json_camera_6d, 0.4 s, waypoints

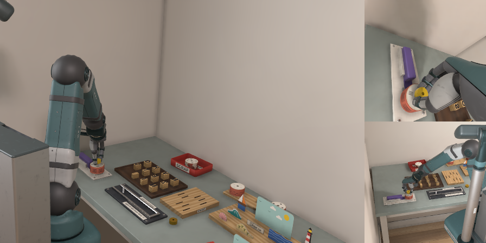R -336 148 1720, -8 94 32, 6 -32 95, 19, tips 16 26 125, 21 60 125, 4 60 126. Camera 1589, 8 -94 -33
{"arm": {"position": [-0.336, 0.148, 1.720], "rotation": [-0.995, -0.096, 0.034, 0.063, -0.318, 0.946], "gripper": 0.019, "thumb": [0.016, 0.026, 0.125], "index": [0.021, 0.060, 0.125], "middle": [0.004, 0.060, 0.126]}}

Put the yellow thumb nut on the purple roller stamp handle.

{"arm": {"position": [-0.336, 0.149, 1.720], "rotation": [-0.995, -0.095, 0.035, 0.064, -0.319, 0.946], "gripper": 0.032, "thumb": [0.016, 0.018, 0.124], "index": [0.021, 0.069, 0.125], "middle": [0.004, 0.070, 0.126]}}
